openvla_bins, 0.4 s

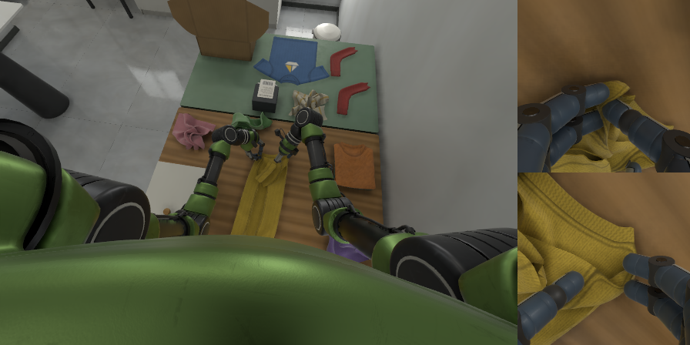R 112 -69 914, -7 34 94, 75 -61 27, 30, tips 0 -24 146, 12 23 147, -12 23 147. L 0 -83 937, 33 44 83, 70 -71 9, 0, tips 0 6 145, 12 -4 147, -12 -5 146. Base. Camera 871, 0 -36 -93

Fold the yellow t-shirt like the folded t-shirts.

126 133 140 123 134 126 62 128 128 128 128 128 128 128 128 128 128 128 128 128 128 128 0 128 128 128 128 128 128 128 128 128 128 128 128
